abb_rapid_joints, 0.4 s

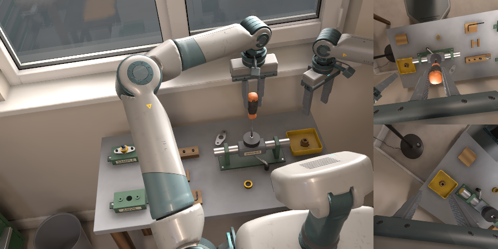R joints 106 37 -101 94 -78 88 -155, 641 -217 183, 0 0 -100, -50 87 0, 78. L joints 123 15 -107 90 122 -83 68, 586 13 298, 0 0 -100, 1 100 0, 31. Torso joints 624. Base. Camera -235 191 1151, 67 3 -74, -8 -99 -11
T_ROB_R: MoveAbsJ [105.6,37.4,-100.9,93.9,-77.8,87.9,-154.8], vmax, fine, tool0;
T_ROB_R: g_MoveTo 77.5;
T_ROB_L: MoveAbsJ [122.9,14.5,-107.1,89.8,121.6,-83.2,68.0], vmax, fine, tool0;
T_ROB_L: g_MoveTo 31.0;
Set_torso [623.9];
Set_base [0.0,0.0,0.0];

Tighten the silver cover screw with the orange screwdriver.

T_ROB_R: MoveAbsJ [105.6,37.3,-100.9,93.8,-77.8,87.9,-154.8], vmax, fine, tool0;
T_ROB_L: MoveAbsJ [117.0,15.5,-98.6,89.3,115.8,-89.4,14.8], vmax, fine, tool0;
T_ROB_L: g_MoveTo 21.6;
Set_base [0.1,0.0,0.0];
